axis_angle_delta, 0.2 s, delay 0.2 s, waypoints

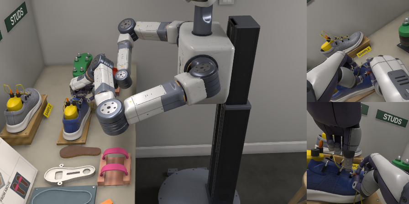R 582 -78 78, 61 31 -73, 79 -35 51, 0, tips 18 34 107, 20 51 108, 6 45 65, -10 43 57, -21 41 52. L 574 -45 117, 10 -15 -98, -99 5 -11, 4, tips 15 -33 124, 16 -60 125, 7 -43 74, -10 -40 66, -21 -39 60. Base. Camera 272 1180 870, -2 -84 -54, -100 3 -1

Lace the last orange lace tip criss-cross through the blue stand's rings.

right position: 0.1 0.3 -0.1; rotation: 0.74 -0.12 0.66 8.6; gripper: 0.0; thumb: 0.0 0.3 -0.2; index: 0.0 -0.4 -0.3; middle: 0.0 0.0 0.0; ring: 0.0 -0.1 0.1; little: 0.0 0.0 0.1
left position: 0.1 -0.4 -0.9; rotation: 0.96 -0.01 0.28 4.0; gripper: 0.4; thumb: 0.0 0.0 0.0; index: 0.0 0.0 0.0; middle: 0.0 0.0 0.0; ring: 0.0 0.0 0.0; little: 0.0 0.0 0.0
base: 0.0 0.0 0.0
